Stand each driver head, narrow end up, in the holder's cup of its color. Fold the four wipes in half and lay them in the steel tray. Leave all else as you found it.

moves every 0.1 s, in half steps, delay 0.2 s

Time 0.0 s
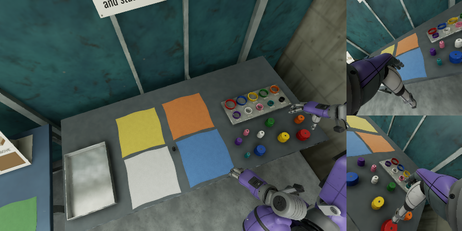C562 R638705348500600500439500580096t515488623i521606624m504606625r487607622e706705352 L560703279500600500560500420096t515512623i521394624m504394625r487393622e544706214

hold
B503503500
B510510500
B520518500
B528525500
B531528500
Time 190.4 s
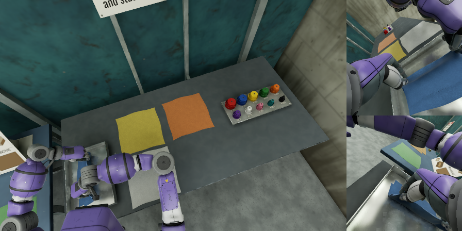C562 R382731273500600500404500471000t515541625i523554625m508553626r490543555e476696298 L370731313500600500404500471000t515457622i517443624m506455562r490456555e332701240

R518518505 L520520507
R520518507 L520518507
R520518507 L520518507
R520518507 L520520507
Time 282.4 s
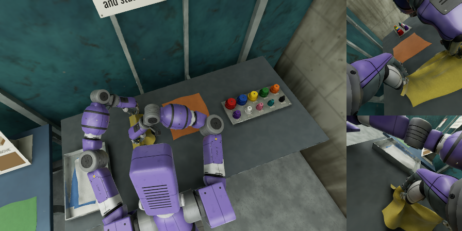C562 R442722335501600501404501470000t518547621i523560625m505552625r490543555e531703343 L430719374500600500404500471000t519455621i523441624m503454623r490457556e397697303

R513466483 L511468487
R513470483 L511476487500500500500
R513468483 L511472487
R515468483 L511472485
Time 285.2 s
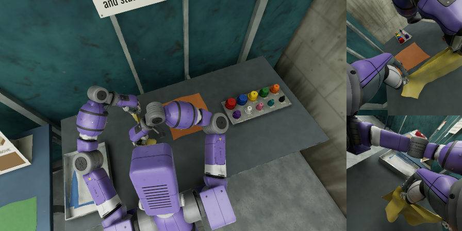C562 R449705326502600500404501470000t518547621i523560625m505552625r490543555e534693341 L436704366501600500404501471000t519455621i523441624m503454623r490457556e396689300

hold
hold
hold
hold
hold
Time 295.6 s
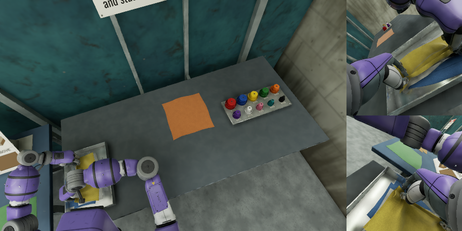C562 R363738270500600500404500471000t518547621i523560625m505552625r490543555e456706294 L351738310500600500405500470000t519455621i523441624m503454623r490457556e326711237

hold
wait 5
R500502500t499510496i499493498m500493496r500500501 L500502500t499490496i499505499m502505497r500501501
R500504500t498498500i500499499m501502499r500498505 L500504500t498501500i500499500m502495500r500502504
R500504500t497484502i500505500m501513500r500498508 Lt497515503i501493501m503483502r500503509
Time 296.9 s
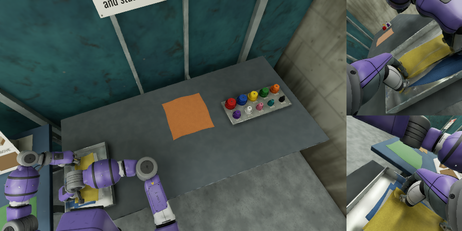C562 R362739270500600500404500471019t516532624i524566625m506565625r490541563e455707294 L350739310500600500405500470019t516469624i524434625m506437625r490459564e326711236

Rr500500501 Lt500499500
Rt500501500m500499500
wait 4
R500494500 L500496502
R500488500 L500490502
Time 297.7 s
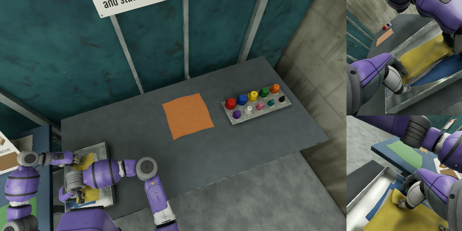C562 R362739270500600500404500471028t515525625i524569625m506568625r490540566e455707294 L350739310500600500405500470029t515475624i524432625m506431625r490459566e326711236

R500482500 L500480502
R502476502 L500474500500502498500
R504468502 L502468502
R506462504 L506464504
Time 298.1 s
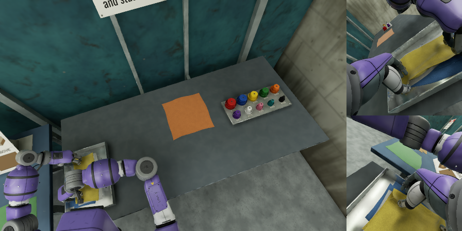C562 R363736270500600500404500471028t515525625i524569625m506568625r490540566e455705294 L350736310500600500404500471029t515475624i524432625m506431625r490459566e326710237

R508460503e504470498 L508460503
R510460503 L510462503
R510462503 L512462503
R512464503 L512464503
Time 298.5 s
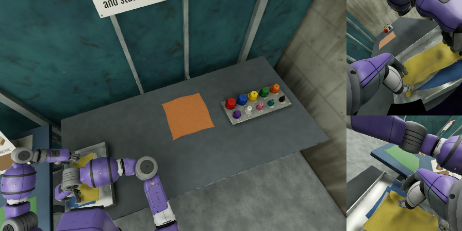C562 R364728270500600500404500471028t515525625i524569625m506568625r490540566e456700294 L352728311501600500404501471029t515475624i524432625m506431625r490459566e328706239

R510470503 L508470503e509476507
R508478503 L508480503
R504488502 L504488502
hold
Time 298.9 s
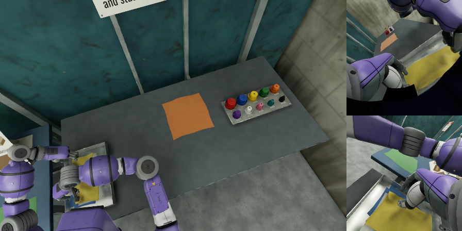C562 R366721271500600500404500471028t515525625i524569625m506568625r490540566e457697294 L354722311501600500404501471029t515475624i524432625m506431625r490459566e330702241

hold
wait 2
B500499500
B501497500
B501495500
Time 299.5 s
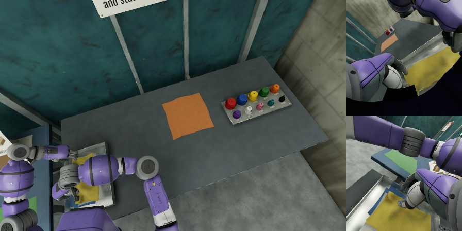C562 R366721271500600500404500471028t515525625i524569625m506568625r490540566e457697294 L354721312501600500404501471029t515475624i524432625m506431625r490459566e330702241

B502492500
B502489500
B503487500
B503484500
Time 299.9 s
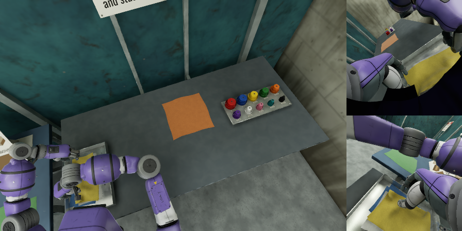C562 R369721273500600500404500471028t515525625i524569625m506568625r490540566e460697295 L357721313501600500404501471029t515475624i524432625m506431625r490459566e333702243

B504482500
B505479500
B505477500
B505475500
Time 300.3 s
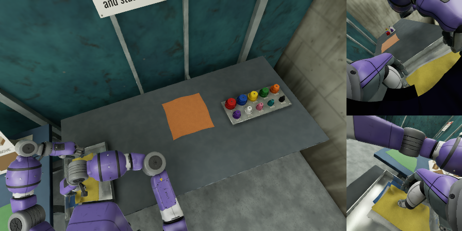C562 R376721276500600500404500471028t515525625i524569625m506568625r490540566e467697299 L363721317501600500404501471029t515475624i524432625m506431625r490459566e340702246

B506473500
B507470500
B507468500
B507466500
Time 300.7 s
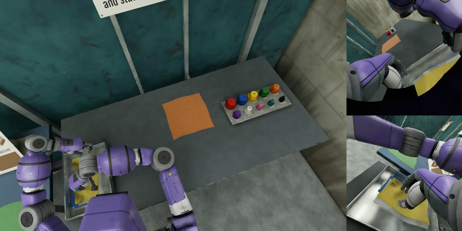C562 R386721282500600500404500471028t515525625i524569625m506568625r490540566e477697304 L373721322501600500404501471029t515475624i524432625m506431625r490459566e350702252

B508464500
B508464500
B508463500
B508462500
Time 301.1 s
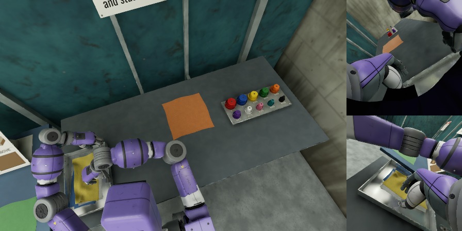C562 R399721289500600500404500471028t515525625i524569625m506568625r490540566e490697312 L386721330501600500404501471029t515475624i524432625m506431625r490459566e363702259

B509460500
B509459500
B509458500
B509458500
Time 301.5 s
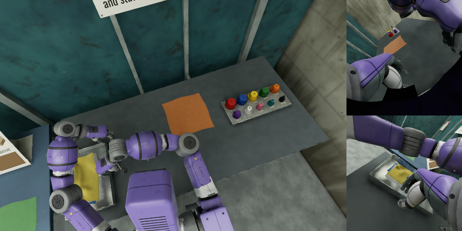C562 R413721298500600500404500471028t515525625i524569625m506568625r490540566e504697320 L401721338501600500404501471029t515475624i524432625m506431625r490459566e377702268

B509458500
L500500500 B509459500
B509458500
B509458500
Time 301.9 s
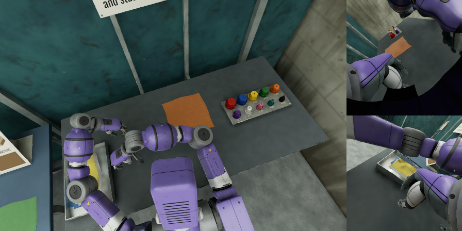C562 R429721306500600500404500471028t515525625i524569625m506568625r490540566e520697329 L416721347501600500404501471029t515475624i524432625m506431625r490459566e393702276

B509459500
B509460500
B509460500
B508461500
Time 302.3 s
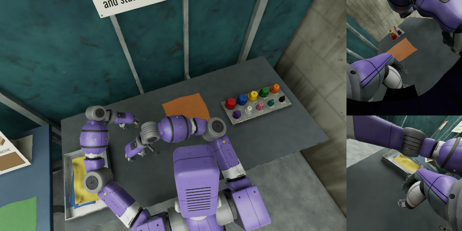C562 R444721315500600500404500471028t515525625i524569625m506568625r490540566e535697337 L432721355501600500404501471029t515475624i524432625m506431625r490459566e408702285

B508462500
B508464500
B508465500
B507467500
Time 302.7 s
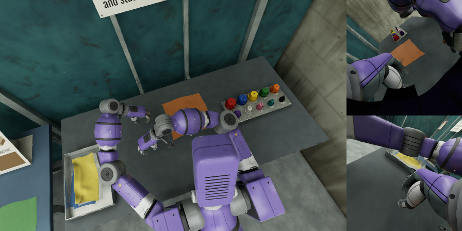C562 R458721323500600500404500471028t515525625i524569625m506568625r490540566e549697345 L446721363501600500404501471029t515475624i524432625m506431625r490459566e422702293

B507469500
B506470500
B506472500
B505475500
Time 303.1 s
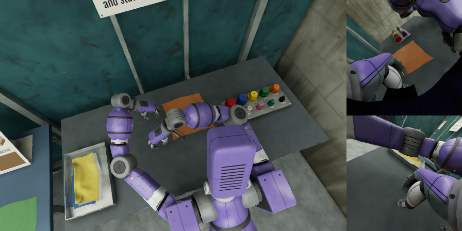C562 R470721330500600500404500471028t515525625i524569625m506568625r490540566e561697352 L458721370501600500404501471029t515475624i524432625m506431625r490459566e434702300

B505478500
B504480500
B504482500
B504484500
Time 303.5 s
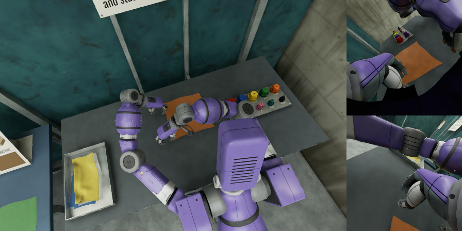C562 R479721335500600500404500471028t515525625i524569625m506568625r490540566e570697357 L466721375501600500404501471029t515475624i524432625m506431625r490459566e443702304

B503487500
B502490500
B501492500
B501495500
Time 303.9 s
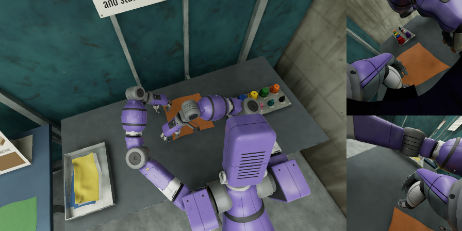C562 R484721337500600500404500471028t515525625i524569625m506568625r490540566e575697360 L471721378501600500404501471029t515475624i524432625m506431625r490459566e448702307

hold
hold
hold
hold
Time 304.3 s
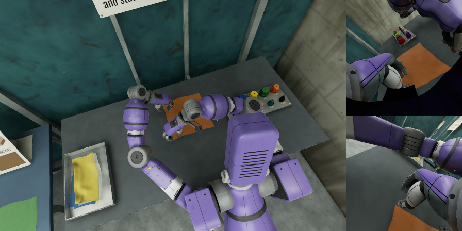C562 R485721338500600500404500471028t515525625i524569625m506568625r490540566e576697360 L472721378501600500404501471029t515475624i524432625m506431625r490459566e449702308

hold
R504502504t500495500i500504501m500505500 L504502506t500505500i500495500m500495500
R511504509t500491500i500508501m500509500 L511504509t500508500i500492500m500492500
R519508517 L521508517i500492500
R525510520 L527512520
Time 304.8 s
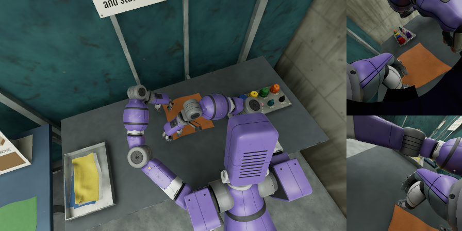C562 R486722339500600500404500471035t515522625i524572626m506572625r490540566e577697361 L473722379501600500404501471036t515479624i524428625m506427625r490459566e449702309

R534514526 L534514528
R538516529 L536516532
R540516531 L540516533
R540516531 L540516533
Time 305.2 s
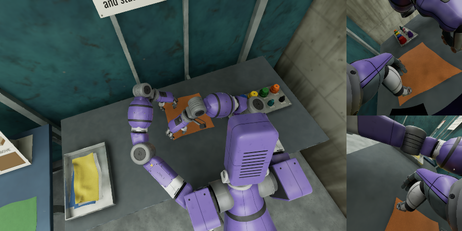C562 R492724344500600500404500471045t515517625i524576626m506577625r490540566e584701363 L480724384501600500404501471045t515483624i524423625m506423625r490459566e453703313

R540516533 L540516533
R540518533e541510507 L540518533
R536520532 L536520534
R534524532 L534524534500500502500
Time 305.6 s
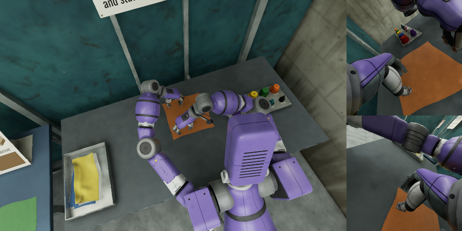C562 R501728351500600500404500471045t515517625i524576626m506577625r490540566e592704365 L488728391501600500404501471045t515483624i524423625m506423625r490459566e459704319

R530530530 L528530534
R526534530 L524534534
R520536527 L518536529
R514532523 L512532525
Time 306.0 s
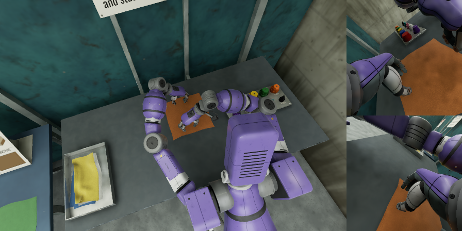C562 R507734357500600500404500471045t515517625i524576626m506577625r490540566e599709366 L495734398500600500404500471045t515483624i524423625m506423625r490459566e467705325

R509528519 L507528522
R509524515 L507524518
R507518512 L505518512
R505512508 L505512510
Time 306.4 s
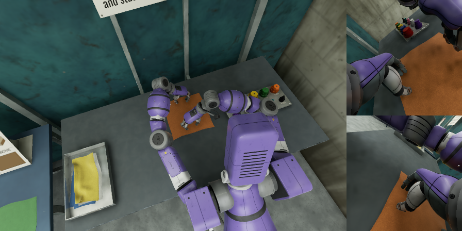C562 R510740361500600500404500471045t515517625i524576626m506577625r490540566e602713366 L497740403500600500404500471045t515483624i524423625m506423625r490459566e473707328

R502506504
hold
hold
hold
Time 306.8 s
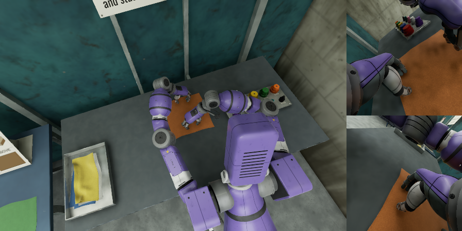C562 R510741362500600500404500471045t515517625i524576626m506577625r490540566e603714366 L497741404500600500404500471045t515483624i524423625m506423625r490459566e474707329

hold
R500504500 L500504500
R500508500 L500508500
R500512500 L500512500
R500514500 L500512500
R500512500 L500512500
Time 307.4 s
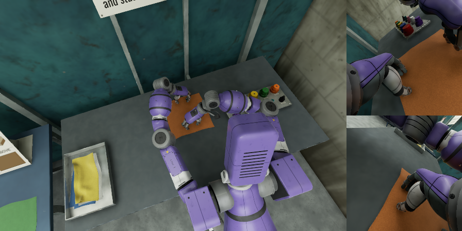C562 R510742362500600500404500471045t515517625i524576626m506577625r490540566e603715366 L497742404500600500404500471045t515483624i524423625m506423625r490459566e474708329

R500514500 L498512500
R500512500i500501499
R500510500t501501499
R500508502 L498510500
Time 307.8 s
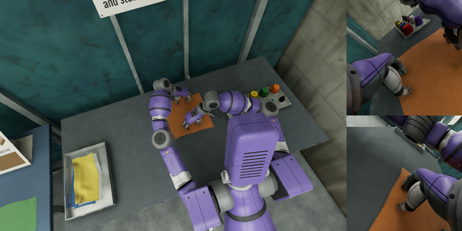C562 R510743362500600500404500471045t514516625i524576625m506577625r490540566e603715366 L497743404500600501404500471045t514483624i524423625m506424625r490459566e474709329

hold
Ri499501500 L498508500m500499501
Ri499501501 Lt501501500
Rt501504500i500500501m500499500
Rt501508500i500497500m500497500r500500498 Li500500501
Rt501512499i500495499m500494499r500500497
Rt501517497i499491499m500492498 Lt501495500i500505500m500505500
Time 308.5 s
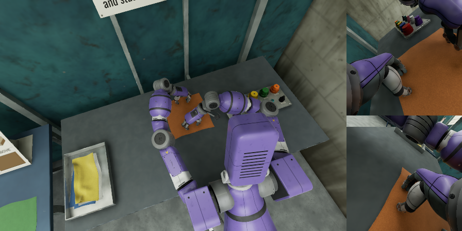C562 R510743362500600500404500471043t515518624i524577625m506576625r490540566e603715366 L497743404500600501404500471045t515483624i524423625m506424625r490459566e473709329

Rt501522495i499488498m500490497r500500497 Lt500495500i500506500
Rt502522495i499490499m500492498r500500497 Lm500505500
Rt501513497i499489498m500493499 Lt500496500i500503500m500505500
Rt501507498i499489498m500494499r500500497 Lt500496500i500501499m500505500
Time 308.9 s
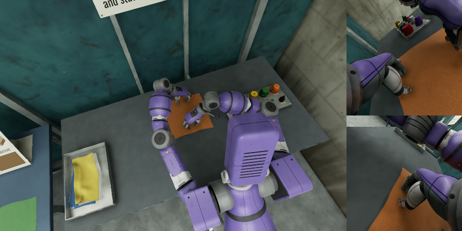C562 R510743362500600500404500471015t516538620i523570624m506566622r490540562e603715366 L497743404501600501404501471039t515480624i523425626m506428625r490459566e473709329

R500500502500500500500t498488505i501505501m500502503r500500505 L500500502500500500500t500496500m500505500
Rt498489505m500501503 Lt500496500m500505500
Rt498491505i501509502m500501503 Lt500495500m500505500
Rt499500502m500497501 L500502500t500496500i500499500m500505500
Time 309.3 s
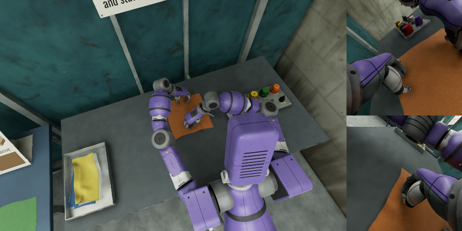C562 R510743362499600500404499471016t516535623i523568624m506564624r490540564e603715366 L497743404501600501404501471032t515476624i523426625m506433626r490459566e474709329

Rt500503501m500496501 Lt500496500m500506500
Rt500491500i500496500m500505500 L500500500t500505500i500502501m500490500
R500498500t500482500i500501500m500512500 L500496500t500512500i500498500m500482499
R500494500t500475499i500505500m500516500 L498492500m500480499
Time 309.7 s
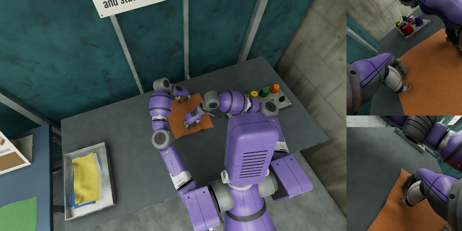C562 R510743362500600500404500471017t515534625i523572626m506562626r490540566e603715366 L498743404501600501404501471027t515473625i523425625m506437626r490459566e474709329

R500494500t500479499i500508500 Lt500507500m500492500
Rt500494500i500505500 Lm500500501
Rt500503501 Lm500503500
Rt500506501
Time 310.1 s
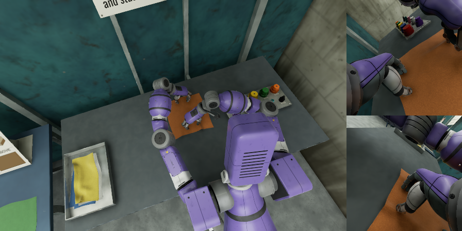C562 R510742362500600500404500471052t515510624i524577626m506577626r490540566e603715366 L497742404501600501404501471047t515484625i523423625m506421625r490459566e474708329

Rt500504500
hold
R500504500 L500504500
R500506500 L500506500
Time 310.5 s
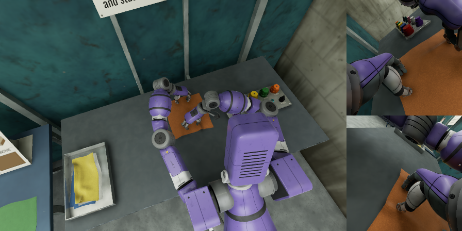C562 R510742362500600500404500471046t515516625i524577626m506577626r490540566e603715366 L497742404501600501404501471047t515484625i523423625m506422625r490459566e474708329

L500504500
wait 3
R500504500 L500504500
R500508500 L500508500
R500510500 L500510500
